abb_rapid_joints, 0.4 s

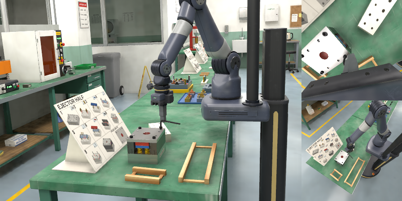R joints -50 41 100 -1 39 72, 318 310 140, 0 0 -100, -36 -93 0, 0. Torso joints 592. Base. Camera 6 1712 531, 25 -95 -21, -97 -24 -5
MoveAbsJ [-50.4,40.5,100.4,-0.6,39.0,71.7], vmax, fine, tool0;
g_MoveTo 0.0;
Set_torso [592.2];
Set_base [0.0,0.0,0.0];

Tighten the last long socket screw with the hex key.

MoveAbsJ [-53.9,39.6,102.3,-0.7,38.1,75.3], vmax, fine, tool0;
g_MoveTo 0.3;
